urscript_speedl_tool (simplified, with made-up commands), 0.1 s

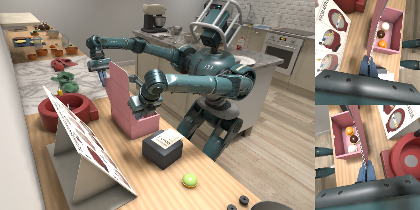R -243 433 958, 28 87 -41, -83 0 -56, 2. L -54 433 677, -28 86 42, 83 1 55, 2. Base. Camera 1476, 2 49 87, 100 -4 0

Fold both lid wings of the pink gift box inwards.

right: speedl(in_tool([0.002, -0.022, 0.001, -0.15, -0.01, 0.27]), a=5)
right: rq_move(254)
left: speedl(in_tool([0.004, 0.022, -0.006, 0.18, -0.01, -0.30]), a=5)
left: rq_move(255)
set_base([0.000, 0.000, 0.00])
